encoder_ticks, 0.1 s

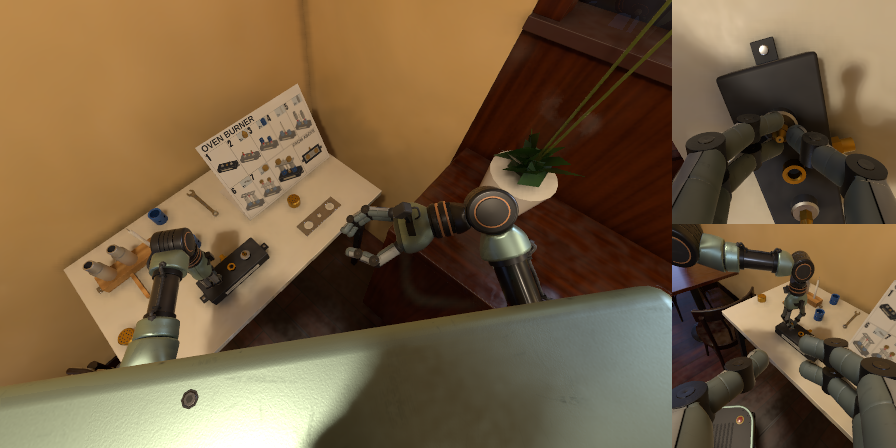R joints -14 21 136 78 -84 29, 334 -73 401, 11 88 -46, 99 -7 11, 24, tips 0 -21 145, 12 20 146, -12 20 146. L joints 3 12 80 12 -83 -161, 429 319 69, 0 0 -100, 93 36 0, 1, tips 0 10 145, 12 -8 147, -12 -7 146. Torso joints 930. Base. Head -8 61. Camera 117 -10 874, 48 -7 -88, -15 -99 0
1885,2289,3598,2931,1091,2382,24,0,-21,145,12,20,146,-12,20,146,2084,2181,2961,2183,1098,220,1,0,10,145,12,-8,147,-12,-7,146,930,0,0,2048,1953,2744

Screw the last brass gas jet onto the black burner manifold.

1884,2288,3598,2931,1091,2382,24,0,-21,145,12,20,146,-12,20,146,2084,2180,2961,2182,1097,107,0,0,3,142,12,-3,144,-12,-3,144,930,0,0,2048,1953,2744
